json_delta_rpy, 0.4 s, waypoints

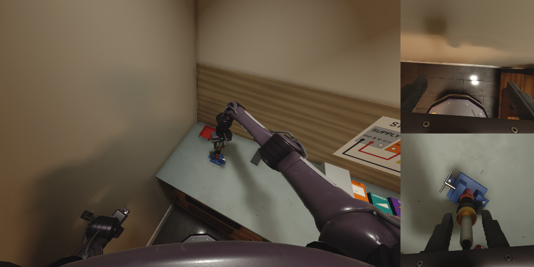R 611 -139 155, 0 0 -100, -13 99 0, 40. L 242 359 112, 18 30 -94, 86 -52 0, 110. Base. Camera 133 -2 821, 66 -3 -75, -4 -100 0

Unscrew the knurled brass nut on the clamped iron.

{"right": {"position": {"x": 0.0, "y": -0.2, "z": -0.7}, "rotation": {"roll": 0.0, "pitch": -0.1, "yaw": -49.3}}, "left": {"position": {"x": -0.2, "y": 0.0, "z": 0.0}, "rotation": {"roll": 0.1, "pitch": 0.0, "yaw": 0.0}}, "base": {"forward": 0.1, "left": 0.0, "turn_left": 0.0}}
